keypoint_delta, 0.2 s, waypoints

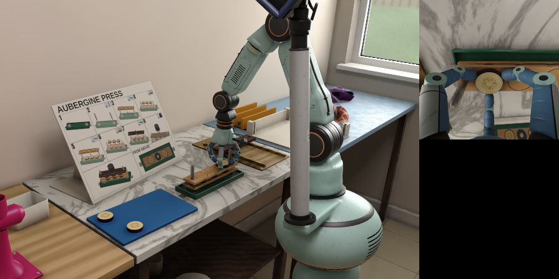R 78 671 1508, 0 100 0, -94 0 -33, 49, tips 0 -33 137, 28 16 136, -27 16 134. Base. Camera 721, 2 36 93, 100 -5 0

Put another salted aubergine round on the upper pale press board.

R500497500506500502494500498t500498501i502501502m495503504
